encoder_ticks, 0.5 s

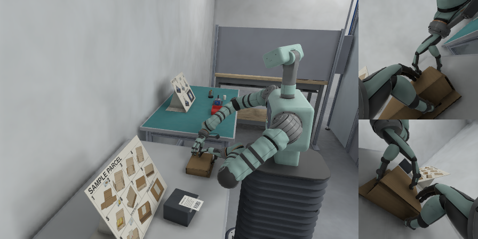R joints 50 51 -69 102 100 -18 -33, 444 -35 35, 15 42 -89, 29 85 45, 51, tips 13 8 105, 18 71 105, 3 72 105. L joints 47 32 -86 124 10 -108 135, 381 11 37, 47 -20 -86, -87 5 -49, 66, tips 13 0 105, 17 -78 105, 3 -79 105. Torso joints 290. Base. Camera 261 1252 787, 20 -90 -38, -97 -23 2
2617,2624,1262,3208,3187,1847,1672,51,13,8,105,18,71,105,3,72,105,2582,2415,1067,3453,2164,815,3586,66,13,0,105,17,-78,105,3,-79,105,290,0,0,2048

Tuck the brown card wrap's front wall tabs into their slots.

2624,2617,1249,3195,3183,1836,1682,36,13,8,105,17,68,106,4,58,104,2590,2413,1052,3447,2163,810,3602,48,13,-11,105,18,-78,106,3,-79,105,289,0,0,2048
